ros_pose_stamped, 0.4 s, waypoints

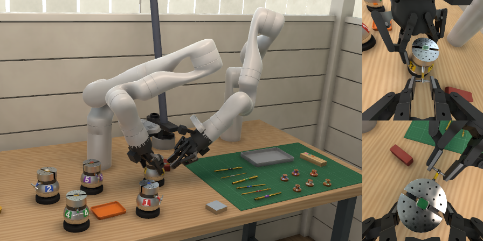R 287 -240 66, -11 49 -87, 98 21 -1, 70. L 308 -157 84, -34 -64 -70, -94 28 20, 29. Camera 1543 -1055 747, -76 56 -32, 58 81 6
right_pose: {position: {x: 0.2867, y: -0.2397, z: 0.0657}, orientation: {x: -0.606, y: -0.752, z: -0.160, w: 0.204}}
right_gripper: {position: 0.0699}
left_pose: {position: {x: 0.3081, y: -0.1573, z: 0.0839}, orientation: {x: 0.580, y: -0.715, z: 0.153, w: 0.359}}
left_gripper: {position: 0.0287}

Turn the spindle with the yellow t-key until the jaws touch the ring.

right_pose: {position: {x: 0.2870, y: -0.2387, z: 0.0647}, orientation: {x: -0.606, y: -0.752, z: -0.160, w: 0.203}}
right_gripper: {position: 0.0642}
left_pose: {position: {x: 0.3058, y: -0.1577, z: 0.0841}, orientation: {x: 0.553, y: -0.740, z: 0.226, w: 0.309}}
left_gripper: {position: 0.0209}
